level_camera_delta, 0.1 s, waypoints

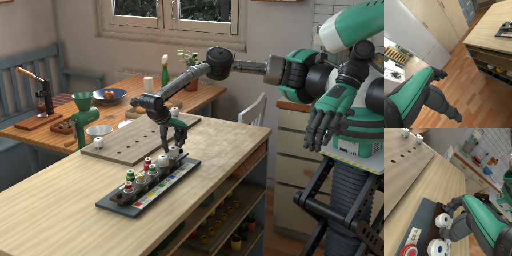R -82 660 1452, 0 100 0, 66 0 75, 43, tips 15 18 124, 24 76 125, 6 76 125, -10 40 65, -22 39 60. L 314 450 1022, 0 100 0, 77 0 63, 96, tips 15 12 123, 21 -106 124, 4 -106 125, -13 -107 122, -28 -104 102. Base. Camera 747, -1 38 93, 100 2 0

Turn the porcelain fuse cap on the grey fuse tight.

R500500501500426500501t500500500i500500500m500500500r500500500l500500500 L500500500 B500500500
